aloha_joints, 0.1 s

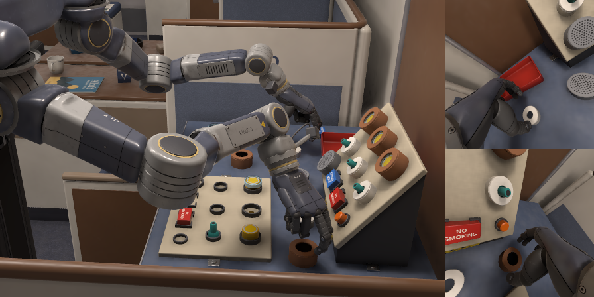R joints 12 75 -92 69 41 -94 109, 591 -105 58, 0 0 -100, 64 -76 0, 72, tips 15 3 124, 24 90 125, 6 90 125, -10 40 66, -21 39 59. L joints 56 55 -67 78 41 -66 15, 598 348 63, -1 0 -100, -100 -6 1, 58, tips 15 -10 124, 24 -83 125, 7 -83 125, -10 -40 66, -22 -39 60. Torso joints 619. Base. Camera 490 -989 699, -6 89 -46, 100 7 0
[0.986, 0.961, -1.169, 1.363, 0.720, -1.145, 0.256, 0.60, 0.015, -0.010, 0.124, 0.024, -0.083, 0.125, 0.007, -0.083, 0.125, -0.010, -0.040, 0.066, -0.022, -0.039, 0.060, 0.214, 1.306, -1.611, 1.196, 0.723, -1.640, 1.895, 0.75, 0.015, 0.003, 0.124, 0.024, 0.090, 0.125, 0.006, 0.090, 0.125, -0.010, 0.040, 0.066, -0.021, 0.039, 0.059, 0.619, 0.000, 0.000, 0.000]

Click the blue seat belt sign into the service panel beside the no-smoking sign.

[0.956, 1.032, -1.135, 1.170, 0.817, -1.062, 0.139, 0.60, 0.015, -0.011, 0.124, 0.024, -0.083, 0.125, 0.007, -0.083, 0.125, -0.010, -0.040, 0.066, -0.022, -0.039, 0.060, 0.214, 1.304, -1.611, 1.195, 0.722, -1.639, 1.896, 0.75, 0.015, 0.003, 0.124, 0.024, 0.090, 0.125, 0.006, 0.090, 0.125, -0.010, 0.041, 0.066, -0.021, 0.039, 0.060, 0.620, 0.000, 0.000, 0.000]
